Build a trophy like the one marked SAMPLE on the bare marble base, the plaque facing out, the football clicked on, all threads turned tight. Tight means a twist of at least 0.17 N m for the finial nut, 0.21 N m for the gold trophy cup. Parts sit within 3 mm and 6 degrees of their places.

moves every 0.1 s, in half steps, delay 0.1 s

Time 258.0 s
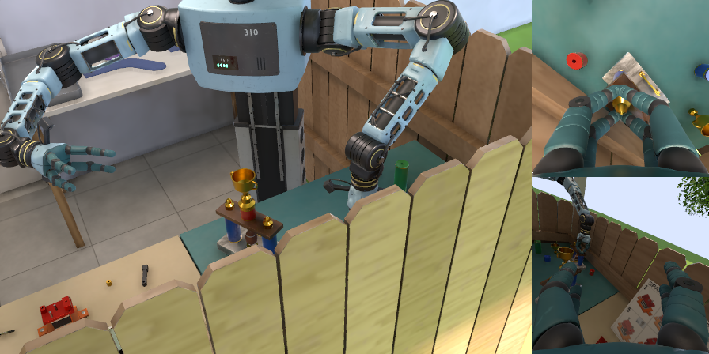C538 R394662468593507463468465412112t519434631i519566631m481566631r481434631e352648564 L539721474500600500540500592000t519503630i519494631m481497630r481503630e583620516

L502502502500638500500
L500502502500638500500
L500502500500638500500t500474480m500539463
L500504500500638500500t500475482r500458460
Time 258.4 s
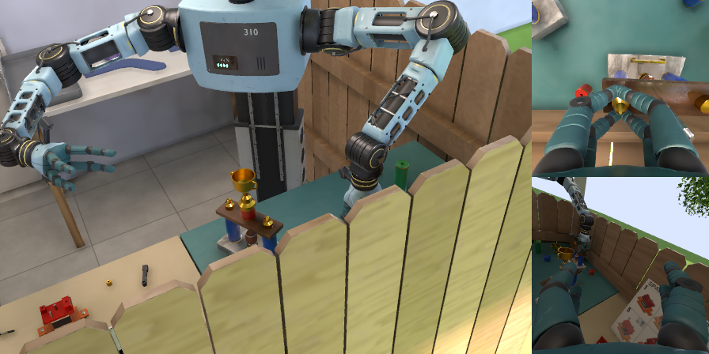C538 R393662469593507463468465412112t519434631i519566631m481566631r481434631e352648564 L539721474500600500593500537000t519500628i519495631m481496630r481504631e583620516

L502504500500638500500
L504504500500638500500i500544459m500537465
L506504500500638500500
L504504500500640500500
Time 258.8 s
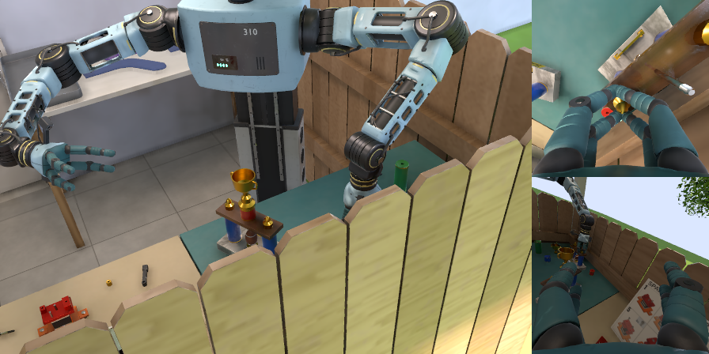C538 R393662469593507463468465412112t519434631i519566631m481566631r481434631e352648564 L538720474500600500592500461000t519499627i519493632m481499628r481504631e583620516

L502504500498640500500i500545458r500457459
L502504500498638500500
L502504500498638500500
L502506500498638500500r500456458
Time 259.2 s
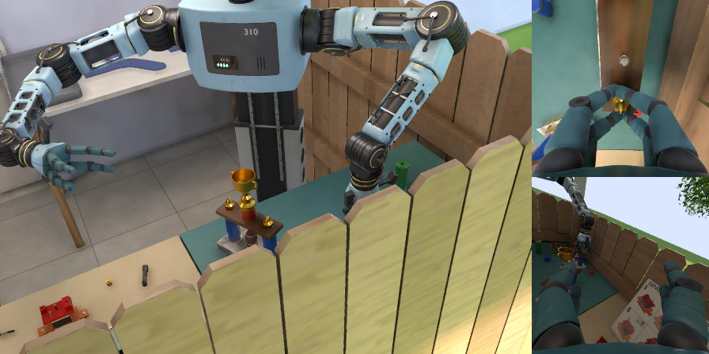C538 R393662469593507463468465412112t519434631i519566631m481566631r481434631e352648564 L539720474500600500538500407000t519499627i519492633m481499628r481506632e584621516

L502506500500640500500
L500506502500638500500
L502506502500616500500
L502506504500574500500m500536467
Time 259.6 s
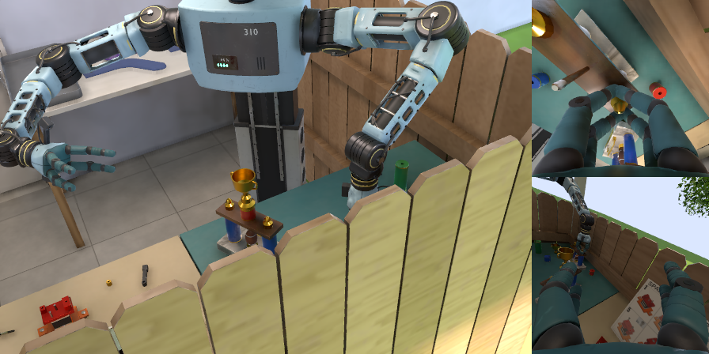C538 R393662468593507463468465412112t519434631i519566631m481566631r481434631e352648564 L539720474500600500461500408000t519499627i519492633m481499628r481507633e584621516

Lr500455457
hold
L502506502
hold
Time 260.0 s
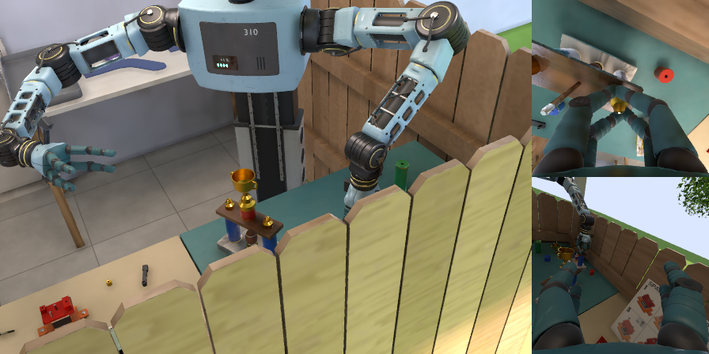C538 R393662469593507463468465412112t519434631i519566631m481566631r481434631e352648564 L539720474500600500434500425000t519499627i519492633m481500627r481507633e584621516

L502504502500492500500t499476482i500545458m500535468r500456458
L502504502500456500500t500486490i500535472m500525481r500466472
L502502502500414500500t500507500i500509491m500500497r500492491e504502504
L502502502500382500500t500522503i500488498m500480503r500513498
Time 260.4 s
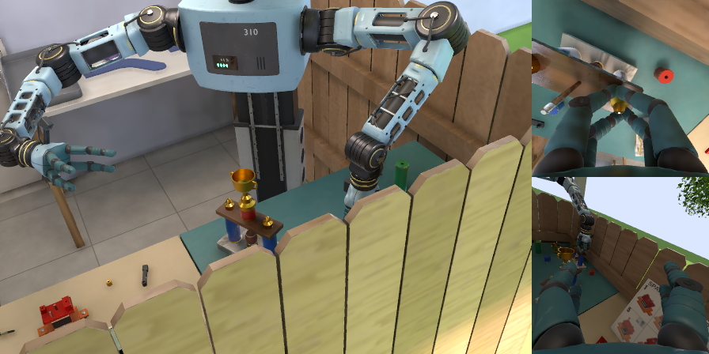C538 R393662468593507463468465412112t519434631i519566631m481566631r481434631e352648564 L539720474500600500438500421000t519499627i519492632m481499628r481507633e584621516

L502500502500366500500t500521504i500485500m500478504r500515500
L500500502500362500500r500514501
L500500502500362500500
L500502502500362500500
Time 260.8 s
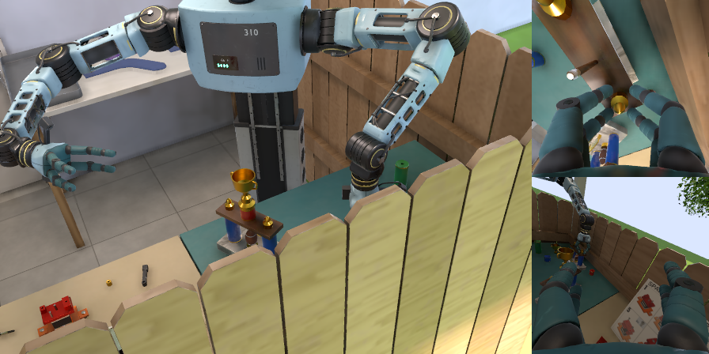C538 R394662468593507463468465412112t519434631i519566631m481566631r481434631e352648564 L539720474500600500504500400024t519521631i519481631m481481631r481520631e584621517

L500502500500362500500i500498500
L498502494500362500500
L496502486500362500500
L500502478500362500500
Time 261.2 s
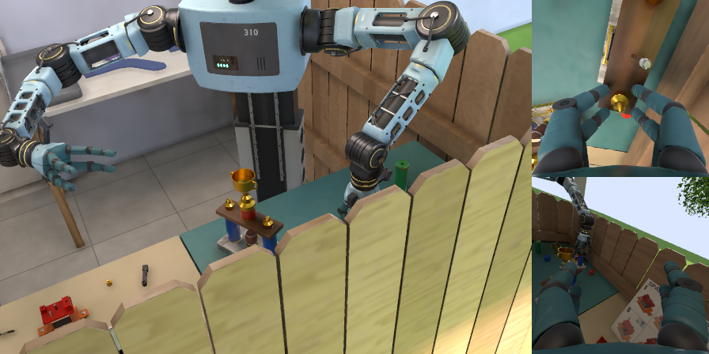C538 R394662468593507463468465412112t519434631i519566631m481566631r481434631e352648564 L539720474500600500573500432029t519522631i519477631m481477631r481523631e583620516

L504502476500368500500
L506502482500404500500
L504504490
hold
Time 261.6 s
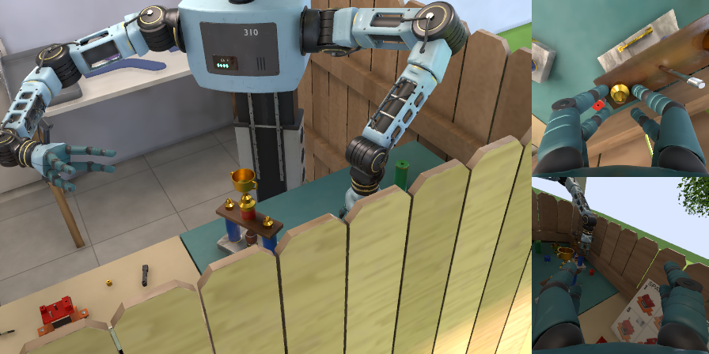C538 R394662468593507463468465412112t519434631i519566631m481566631r481434631e352648564 L539720470500600500600500497029t519522631i519477631m481477631r481523631e581620514

hold
L502502502
hold
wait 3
L502502504
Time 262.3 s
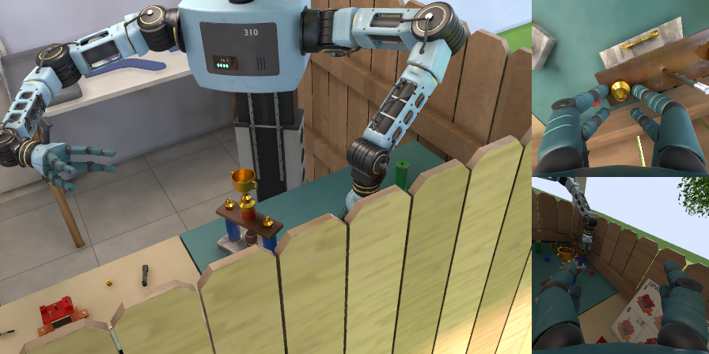C538 R394662468593507463468465412112t519434631i519566631m481566631r481434631e352648564 L539721469500600500600500506030t519522631i519477631m481477631r481523631e581620514

hold
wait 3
L502502504
Li500501499
hold
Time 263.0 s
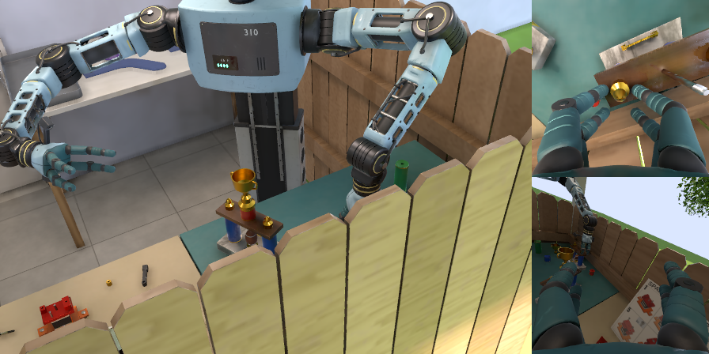C538 R394662468593507463468465412112t519434631i519566631m481566631r481434631e352648564 L539721469500600500600500506029t519522631i519477631m481477631r481523631e581620514

hold
Lt500495500i500504500m500505500r500495500
hold
Lt500495500m500505500
